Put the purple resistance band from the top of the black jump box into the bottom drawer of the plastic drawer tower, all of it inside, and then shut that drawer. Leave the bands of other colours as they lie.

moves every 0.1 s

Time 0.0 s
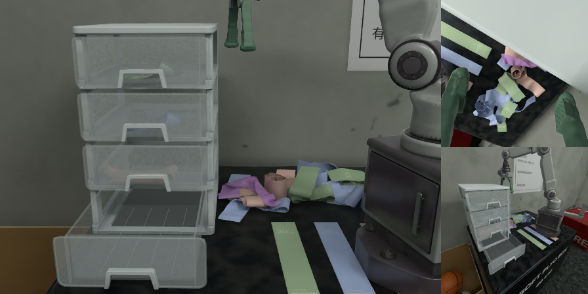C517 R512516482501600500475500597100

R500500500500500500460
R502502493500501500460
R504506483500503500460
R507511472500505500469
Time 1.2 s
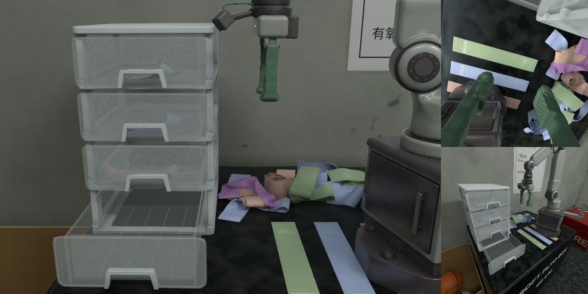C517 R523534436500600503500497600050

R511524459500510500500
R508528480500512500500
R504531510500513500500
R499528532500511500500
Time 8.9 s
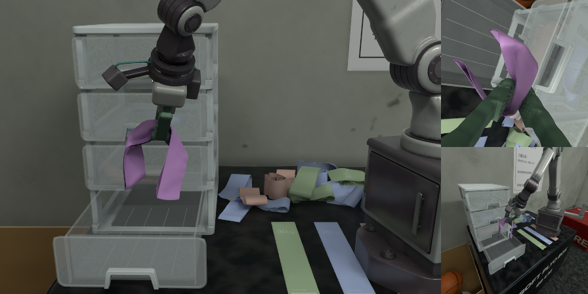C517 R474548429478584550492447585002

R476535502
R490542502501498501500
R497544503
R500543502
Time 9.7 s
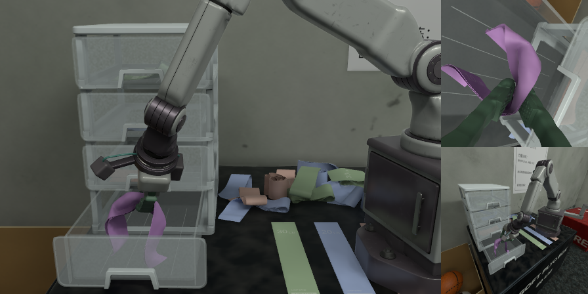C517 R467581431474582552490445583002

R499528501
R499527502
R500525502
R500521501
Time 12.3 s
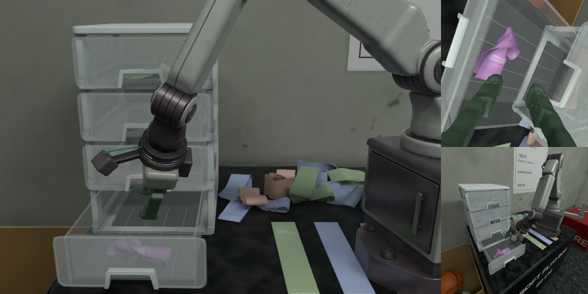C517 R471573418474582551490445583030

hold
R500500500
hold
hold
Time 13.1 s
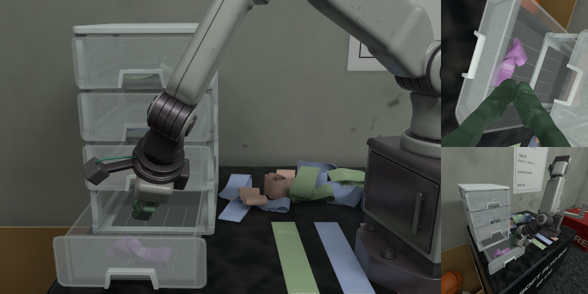C517 R470572409471578555496442581000

R493510458504504509500
R493524465503503508500
R494537481
R495542497501500502500
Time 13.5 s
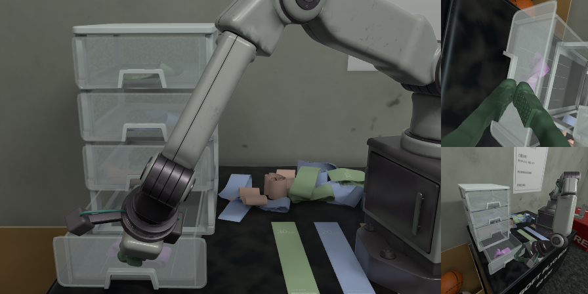C517 R466584394465572560507438578000

R497532510500500501500
R499518519499500500500
R500507523
R500502526
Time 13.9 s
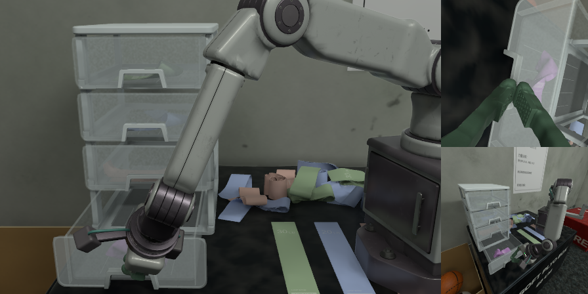C517 R466592402465572560507438578000

R500500531
R501499536
R502499538
R501500538
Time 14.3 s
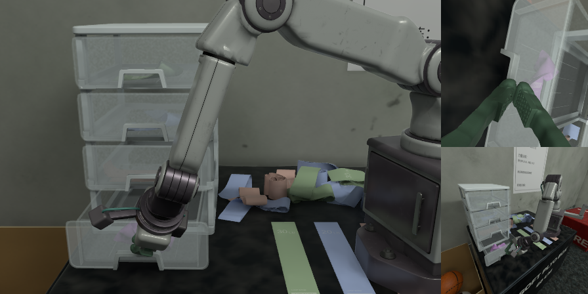C517 R466591416465572560507438578000

R501500538
R501500538
R501500537
R501500535
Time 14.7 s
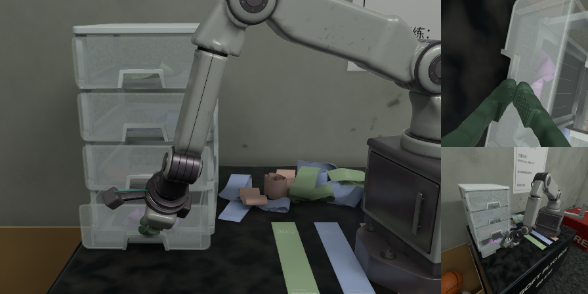C517 R467592435465572560507438579000

R501500528
R501500520
R501500516
R500500513
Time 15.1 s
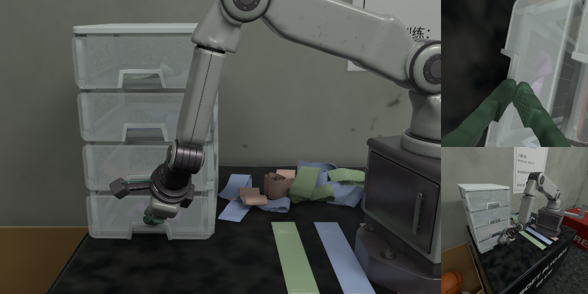C517 R467592444465572560507438578000

R500500507
hold
R500500501
hold
R501499499
R503496492
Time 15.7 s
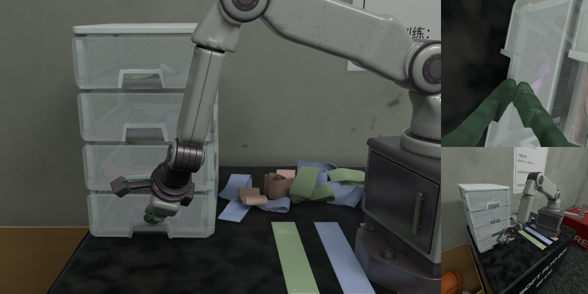C517 R467591445465572560507438578000

R505492484
R507489476
R509488473
R508490477
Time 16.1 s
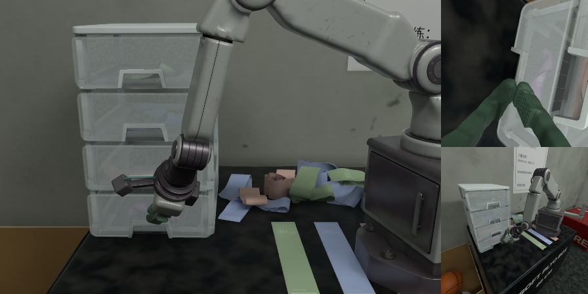C517 R470587435465572560507438578000

R506493484
R503496492
hold
hold
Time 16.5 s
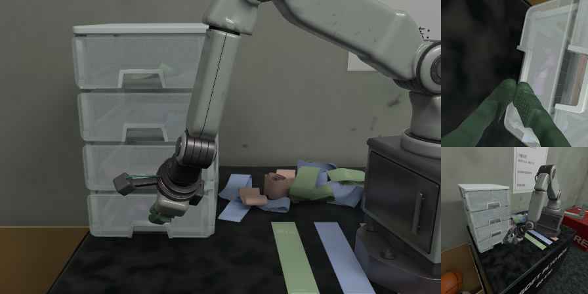C517 R472585431465572560507438578000

R505493495500500500540
R512485490500500500540
R517478487500500500540
R519475485500500500540
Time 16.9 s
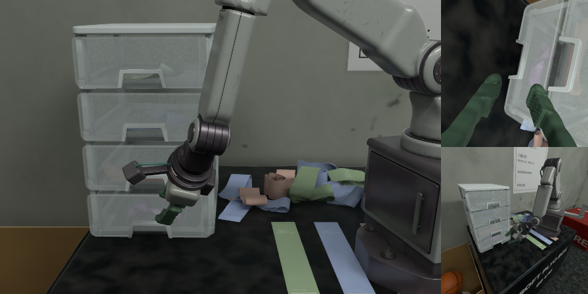C517 R478578426464572560507438578043

R516479487500501500540
R511486491500501499540
R506493496500500499533
hold
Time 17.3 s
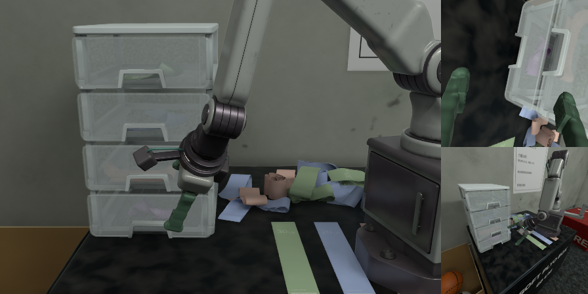C517 R482572423465572560507438578100

hold
hold
hold
hold
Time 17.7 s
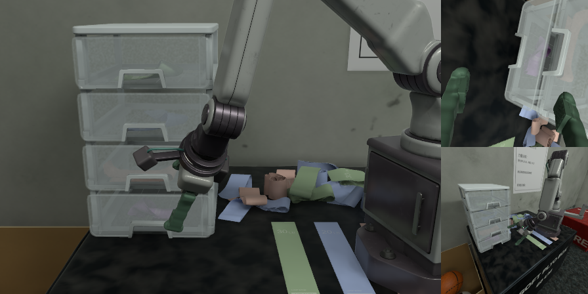C517 R482572423465572560507438578100

hold
hold
hold
hold
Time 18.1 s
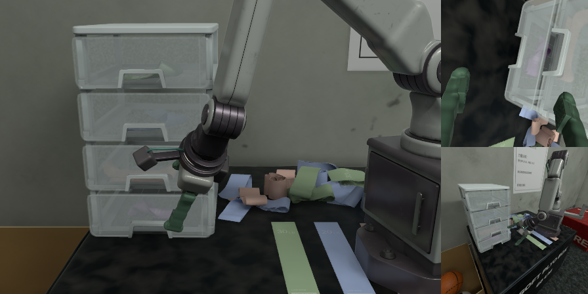C517 R482572423465572560507438578100

done
